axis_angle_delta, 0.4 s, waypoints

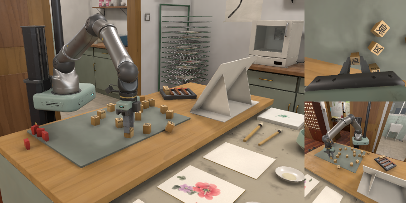R 536 -404 44, 0 0 -100, 16 99 0, 27. Base. Camera 835 -1341 468, -21 93 -30, 98 22 1

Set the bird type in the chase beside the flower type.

position: 0.0 0.0 1.4; gripper: 0.0
base: 0.0 0.0 0.0
